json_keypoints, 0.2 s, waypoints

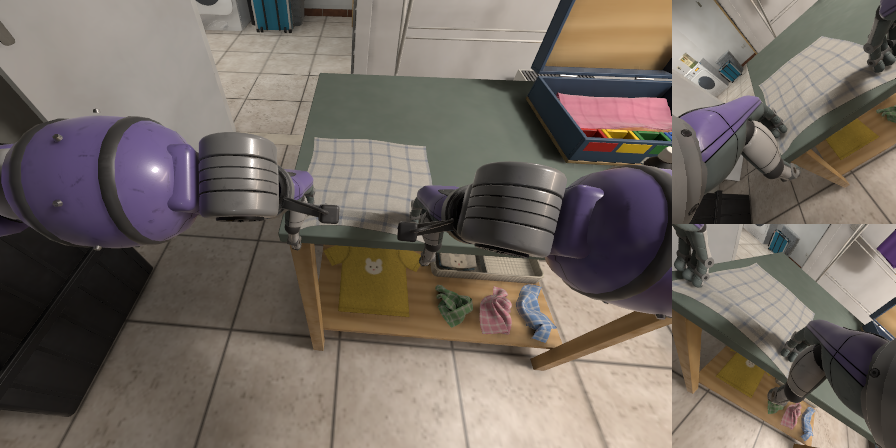R 466 -108 15, 0 -1 -100, 100 6 0, 57, tips 15 11 125, 21 83 125, 4 82 125, -13 83 122. L 474 90 21, 0 0 -100, -100 5 0, 56, tips 15 -11 124, 21 -82 125, 4 -82 125, -13 -84 122. Base. Head 5 52. Camera 189 7 395, 61 5 -79, 9 -100 0
{"right": {"points": [465.5, -107.7, 135.2, 427.8, -110.4, 15.0, 504.2, -106.1, 15.3], "thumb": [15.1, 10.9, 124.6], "index": [21.1, 83.0, 125.3], "middle": [4.0, 81.8, 125.2], "ring": [-12.7, 83.3, 121.6]}, "left": {"points": [474.3, 89.4, 141.3, 435.9, 91.9, 21.4, 512.0, 87.8, 21.2], "thumb": [15.1, -10.9, 124.5], "index": [20.8, -82.5, 125.3], "middle": [4.1, -81.6, 125.1], "ring": [-12.6, -83.5, 121.6]}, "base": [0.0, 0.0, 0.000], "head": [0.088, 0.907]}

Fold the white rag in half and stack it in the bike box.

{"right": {"points": [466.1, -107.7, 133.7, 427.8, -110.4, 13.8, 504.4, -106.1, 13.7], "thumb": [15.4, 10.3, 124.6], "index": [21.2, 82.5, 125.3], "middle": [3.9, 81.7, 125.7], "ring": [-12.6, 83.5, 121.6]}, "left": {"points": [475.9, 89.3, 137.3, 437.4, 91.8, 17.3, 514.3, 87.6, 17.3], "thumb": [15.2, -10.7, 124.5], "index": [20.6, -82.8, 125.3], "middle": [4.1, -82.4, 125.1], "ring": [-12.5, -83.7, 121.7]}, "base": [0.1, -0.2, 0.000], "head": [0.089, 0.907]}
